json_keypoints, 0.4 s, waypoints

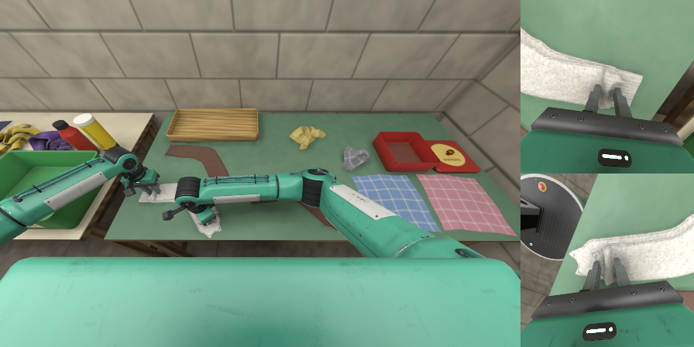R 374 205 17, 0 0 -100, 76 65 0, 26. L 492 455 17, -1 -1 -100, -10 99 -1, 26. Base. Head 0 54. Camera 127 4 662, 58 0 -81, 0 -100 0
{"right": {"points": [373.7, 205.4, 137.4, 356.8, 190.4, 17.3, 391.5, 220.4, 17.4]}, "left": {"points": [492.7, 456.2, 137.0, 489.5, 478.2, 16.8, 494.2, 432.5, 17.1]}, "base": [0.0, 0.0, 0.000], "head": [0.002, 0.948]}

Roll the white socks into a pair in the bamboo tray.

{"right": {"points": [367.2, 199.8, 137.0, 344.5, 179.9, 17.0, 390.4, 219.5, 17.1]}, "left": {"points": [491.6, 464.6, 136.9, 487.6, 494.0, 16.7, 493.9, 433.4, 17.1]}, "base": [0.0, 0.2, 0.000]}
